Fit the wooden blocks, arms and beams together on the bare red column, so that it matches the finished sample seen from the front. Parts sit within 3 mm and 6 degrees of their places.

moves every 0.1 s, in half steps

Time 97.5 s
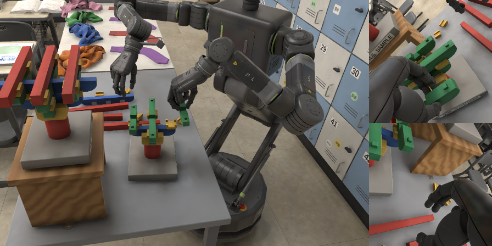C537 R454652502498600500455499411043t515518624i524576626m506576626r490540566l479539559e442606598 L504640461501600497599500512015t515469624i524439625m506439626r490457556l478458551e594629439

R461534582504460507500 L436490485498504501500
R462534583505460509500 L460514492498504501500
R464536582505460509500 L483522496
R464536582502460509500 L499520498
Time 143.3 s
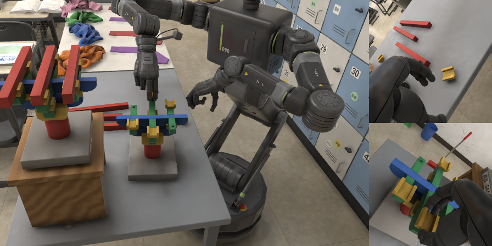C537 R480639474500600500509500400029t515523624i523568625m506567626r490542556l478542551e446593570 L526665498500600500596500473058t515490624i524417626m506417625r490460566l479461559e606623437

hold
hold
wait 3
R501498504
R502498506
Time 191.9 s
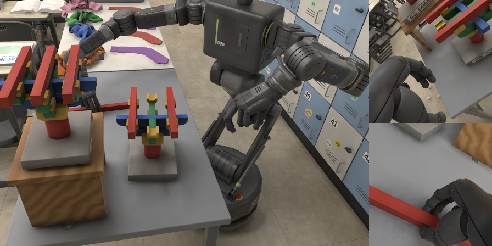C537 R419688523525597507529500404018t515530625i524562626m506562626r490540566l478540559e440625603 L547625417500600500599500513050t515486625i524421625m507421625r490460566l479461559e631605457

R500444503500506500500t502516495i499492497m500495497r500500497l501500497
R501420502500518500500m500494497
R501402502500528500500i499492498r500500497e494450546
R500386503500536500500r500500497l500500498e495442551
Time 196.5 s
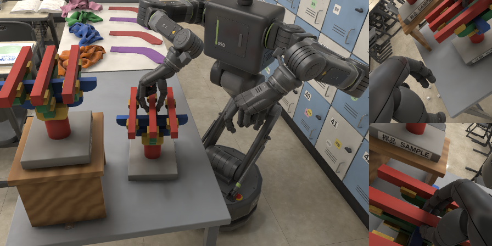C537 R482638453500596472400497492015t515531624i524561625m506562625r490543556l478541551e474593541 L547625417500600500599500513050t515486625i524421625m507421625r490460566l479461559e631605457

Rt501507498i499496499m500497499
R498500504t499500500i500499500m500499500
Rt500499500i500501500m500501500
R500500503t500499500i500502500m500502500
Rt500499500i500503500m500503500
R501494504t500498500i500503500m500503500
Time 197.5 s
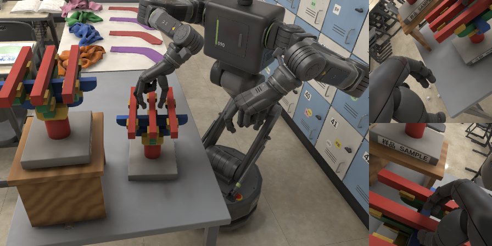C537 R482633453500596472400498492034t515522624i524571626m506572625r490541560l479539554e475591541 L547625417500600500599500513050t515486625i524421625m507421625r490460566l479461559e631605457

R500422503l500500502
R500410503r500500502l500500502e523454499
R500400503r500500502e528446500
R499398506r500500502
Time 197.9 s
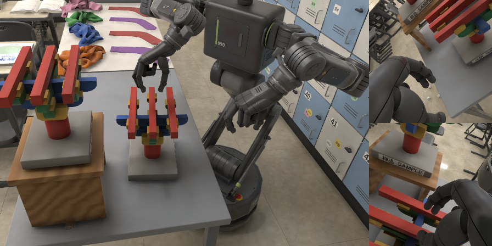C537 R482617453500596472400498492035t515522624i524572626m506572625r490541564l478539558e478583542 L547625417500600500599500513050t515486625i524421625m507421625r490460566l479461559e631605457

R499408506r500500502l500500502
R500420503
R498434501
R500446503
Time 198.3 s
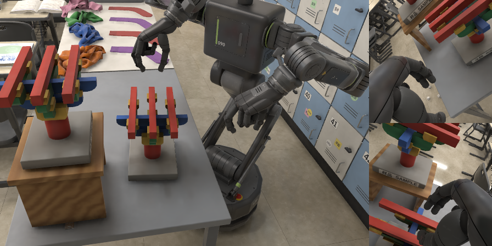C537 R482603453500596472400498492035t515522624i524572626m506572625r490541566l478539559e483576542 L547625417500600500599500513050t515486625i524421625m507421625r490460566l479461559e631605457

R499468506
hold
hold
R500498503
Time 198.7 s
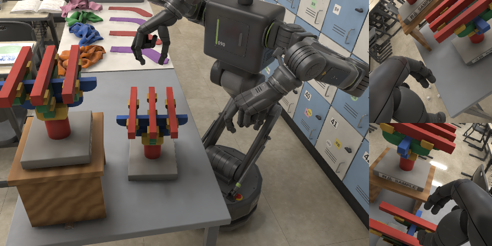C537 R482598453500596472400498492035t515522624i524572626m506572625r490541566l478539559e485574542 L547625417500600500599500513050t515486625i524421625m507421625r490460566l479461559e631605457

hold
hold
hold
hold
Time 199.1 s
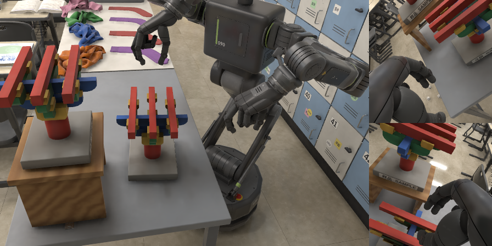C537 R482598453500596472400498492035t515522624i524572626m506572625r490541566l478539559e485574542 L547625417500600500599500513050t515486625i524421625m507421625r490460566l479461559e631605457

hold
hold
hold
hold
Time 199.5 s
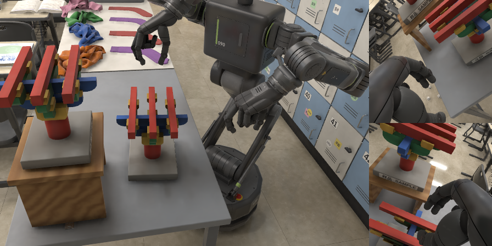C537 R482598453500596472400498492035t515522624i524572626m506572625r490541566l478539559e485574542 L547625417500600500599500513050t515486625i524421625m507421625r490460566l479461559e631605457

done
